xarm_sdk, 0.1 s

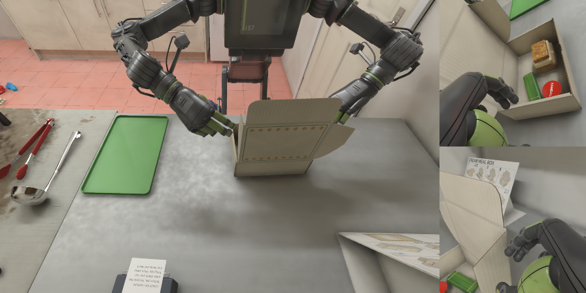R 565 -142 211, -19 66 -72, 88 44 17, 36, tips 15 21 124, 24 72 126, 6 72 125, -10 41 65, -21 39 58. L 486 172 146, 2 -5 -100, -42 90 -5, 57, tips 15 -11 124, 24 -83 125, 7 -83 125, -10 -40 65, -21 -39 59. Base. Camera 952 -154 588, -63 0 -77, -1 100 1
right.set_servo_cartesian([564.6, -142.0, 210.7, 167.0, -41.9, 125.2])
right.set_gripper_position(316)
right.move_thumb(14.9, 21.3, 124.2)
right.move_index(23.5, 71.8, 125.7)
right.move_middle(6.1, 72.2, 125.3)
right.move_ring(-9.8, 41.2, 64.7)
right.move_little(-21.3, 38.6, 58.3)
left.set_servo_cartesian([485.6, 171.5, 146.2, -176.9, -0.4, -154.9])
left.set_gripper_position(506)
left.move_thumb(14.6, -10.6, 124.2)
left.move_index(23.9, -82.5, 125.2)
left.move_middle(6.6, -83.0, 125.1)
left.move_ring(-9.9, -40.0, 64.8)
left.move_little(-21.4, -38.8, 59.4)
base.move(0.0, 0.0, 0.0)

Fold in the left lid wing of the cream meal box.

right.set_servo_cartesian([550.4, -150.0, 206.6, 167.3, -31.7, 135.6])
right.set_gripper_position(315)
right.move_thumb(14.7, 20.8, 124.1)
right.move_index(23.5, 71.9, 125.4)
right.move_ring(-9.8, 40.6, 65.3)
right.move_little(-21.2, 39.2, 58.9)
left.set_servo_cartesian([478.0, 194.6, 159.2, -175.8, -6.1, -141.8])
left.move_thumb(15.4, -11.0, 123.6)
left.move_index(23.5, -82.0, 125.1)
left.move_middle(6.7, -83.1, 125.1)
left.move_ring(-9.9, -40.0, 65.9)
left.move_little(-21.0, -39.1, 59.6)
base.move(-0.1, 0.0, 0.0)
